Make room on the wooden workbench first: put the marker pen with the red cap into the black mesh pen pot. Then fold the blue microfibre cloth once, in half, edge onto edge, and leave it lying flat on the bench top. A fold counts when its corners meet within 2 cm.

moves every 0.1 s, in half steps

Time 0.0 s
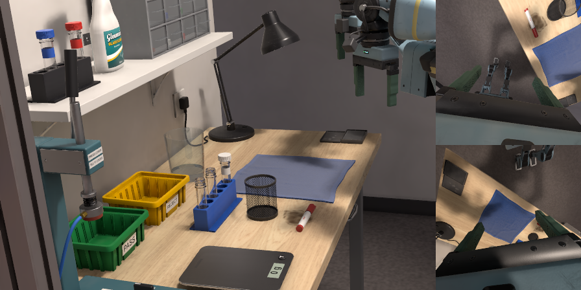C518 R588593692499600500540500408110e620558758 L585599608500600500459500591110e638558555

R500500500500500500460
R498508499498506499460
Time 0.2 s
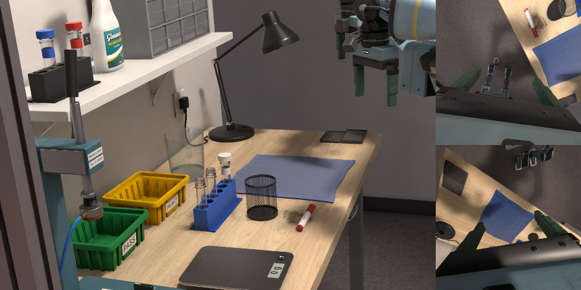C518 R588594692499600500539500408099e620558758 L585599608500600500459500591110e638558555

R496522500496516500460
R493536501494526499460
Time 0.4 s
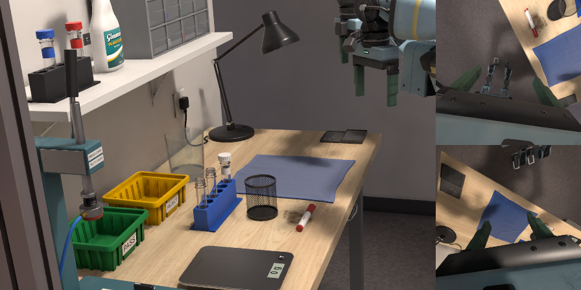C518 R588597692499600498532498405070e620560759 L585599608500600500459500591110e638558555

R492544502492532498468
R490548501492534498500
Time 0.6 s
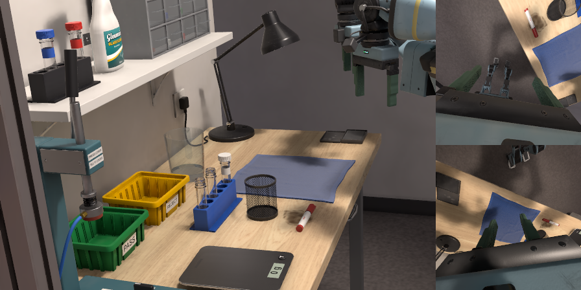C518 R587602692500600495520495402045e619563761 L585599608500600500459500591110e638558555

R490548501492536498500
R490548501491536500500
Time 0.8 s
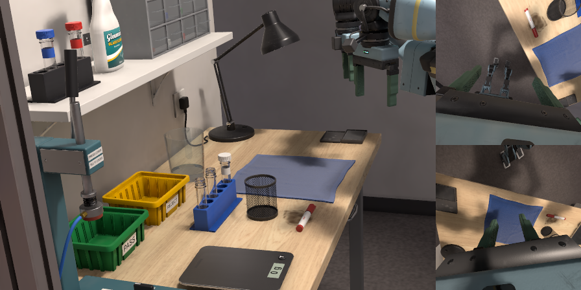C518 R586607692500600492506492401045e618566763 L585599608500600500459500591110e638558555

R490548501489536499500
R490548501490536497500
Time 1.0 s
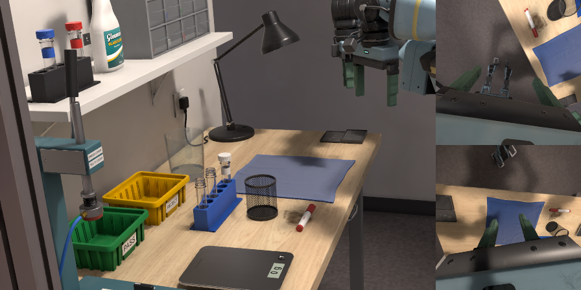C518 R585613692499599487492487401045e618571766 L585599608500600500459500591110e638558555

R488548500492534498500
R488548500491534500500
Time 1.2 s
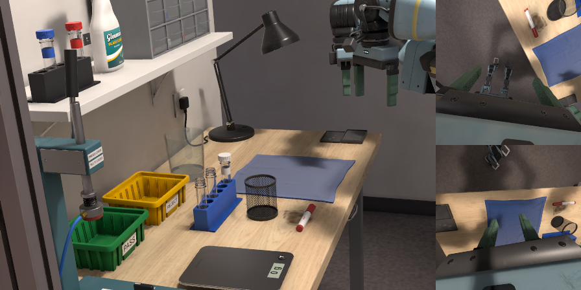C518 R584618692498599484479484403045e617576768 L585599608500600500459500591110e638558555

R489550503492536498500
R489550503492536498500
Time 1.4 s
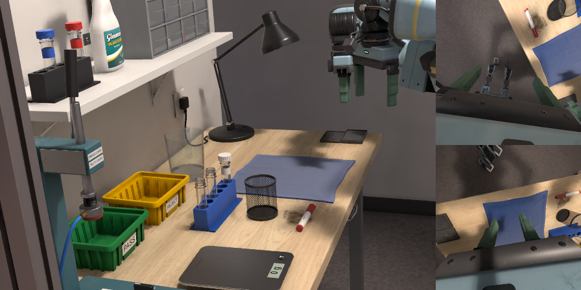C518 R582624692497598481466481408045e616582770 L585599608500600500459500591110e638558555

R489548503492536498500e494560515
R488548500492536498500e503540511
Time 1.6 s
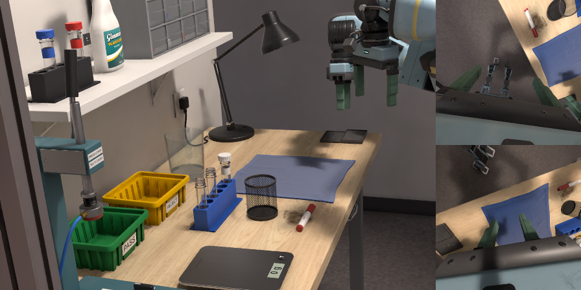C518 R581629692495598478453479414045e615589772 L585599608500600500459500591110e638558555

R488546498492536498500e513514509
R486546492494536499500e509502505
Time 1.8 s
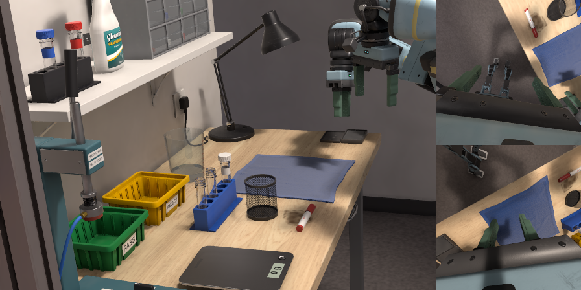C518 R580634691492597476442476422045e616591773 L585599608499600500459500591110e638557555

R482546488494536499500e495506497
R482542483495532497500e480526496
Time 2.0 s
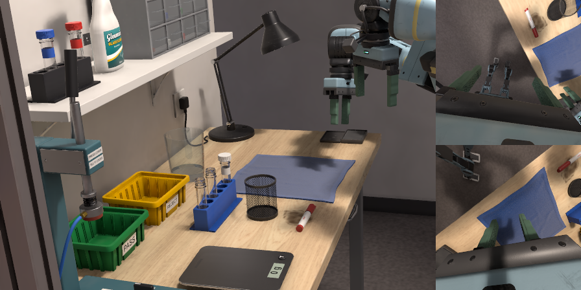C518 R578639689490596475432475431045e616592773 L585599608500600500459500591110e638558555

R484532480496526498500e457572490
R484530480499526497500e438630480
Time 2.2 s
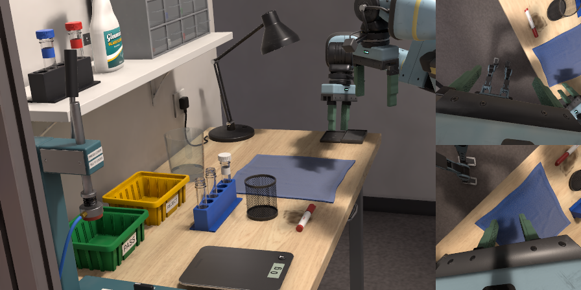C518 R576643687489596475425475438045e611599772 L585599608500600500459500591110e638558555

R480530473500528496500e427652455
R475530459500528496500e423634433
